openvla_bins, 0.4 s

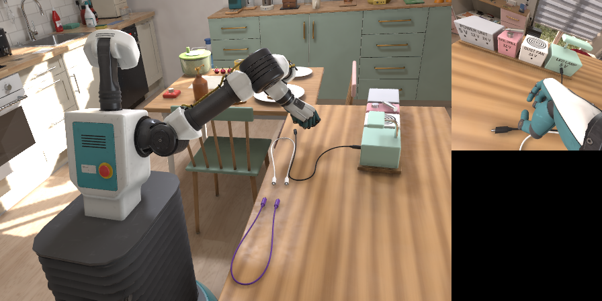R 304 -94 1426, 21 66 72, 88 19 -43, 10, tips 18 29 107, 18 65 107, 7 43 74, -10 40 66, -22 39 59. Base. Camera 1468, -10 -87 -47

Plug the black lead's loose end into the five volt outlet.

110 131 149 120 89 98 26 128 128 128 128 128 128 128 128 128 128 128 128 128 128 128 128 128 128
